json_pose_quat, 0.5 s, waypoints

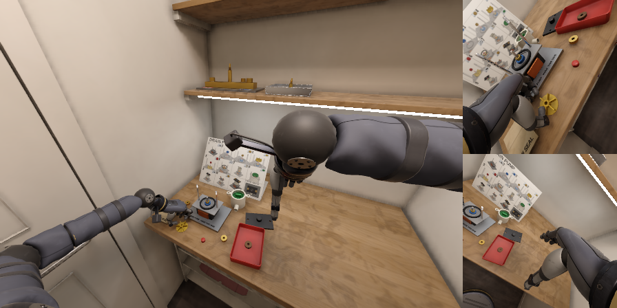R 440 35 382, 0 0 -100, 100 0 0, 96, tips 15 -12 123, 21 106 124, 4 106 125, -13 107 122, -28 104 102. L 492 432 34, 0 0 -100, -83 56 0, 17, tips 17 -24 106, 17 -69 108, 6 -43 74, -10 -40 66, -21 -39 60. Base. Camera 135 34 654, 81 33 -48, 38 -93 0
{"right": {"position": [0.440, 0.035, 0.382], "rotation": [0.000, -0.707, -0.707, 0.000], "gripper": 0.096, "thumb": [0.015, -0.012, 0.123], "index": [0.021, 0.106, 0.124], "middle": [0.004, 0.106, 0.125], "ring": [-0.013, 0.107, 0.122], "little": [-0.028, 0.104, 0.102]}, "left": {"position": [0.492, 0.432, 0.034], "rotation": [0.000, 0.467, -0.884, 0.000], "gripper": 0.017, "thumb": [0.017, -0.024, 0.106], "index": [0.017, -0.069, 0.108], "middle": [0.006, -0.043, 0.074], "ring": [-0.010, -0.040, 0.066], "little": [-0.021, -0.039, 0.060]}, "base": [0.000, 0.000, 0.000]}

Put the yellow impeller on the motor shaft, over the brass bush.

{"left": {"position": [0.491, 0.432, 0.008], "rotation": [0.000, 0.455, -0.890, -0.001], "gripper": 0.015, "thumb": [0.017, -0.026, 0.106], "index": [0.017, -0.068, 0.108], "middle": [0.006, -0.043, 0.075], "ring": [-0.011, -0.040, 0.066], "little": [-0.021, -0.038, 0.060]}}
